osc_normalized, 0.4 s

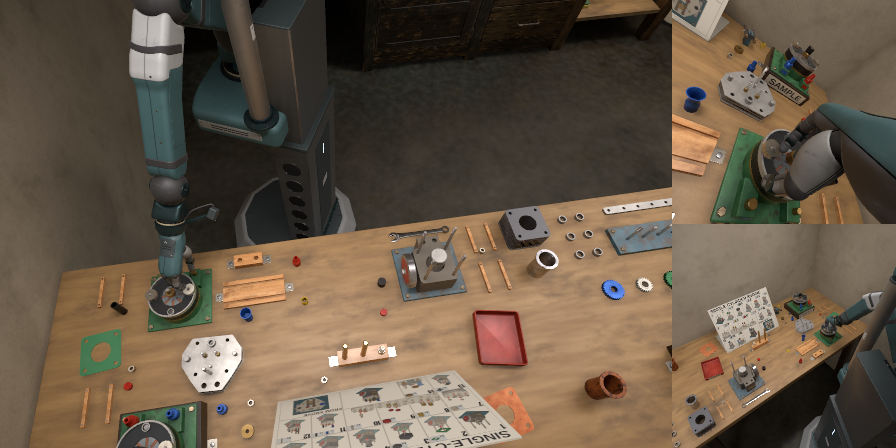R -5 578 104, 0 2 -100, -8 100 2, 22, tips 15 21 124, 15 72 125, 6 44 74. Base. Camera -467 824 1014, 15 -47 -87, -96 -30 -1

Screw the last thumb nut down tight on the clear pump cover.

[-0.067, 0.119, -0.087, -0.002, -0.002, 0.021, 0.60, 0.000, 0.000, 0.000, 0.000, 0.000, 0.000, 0.000, 0.000, 0.000, 0.000, 0.000, 0.000]
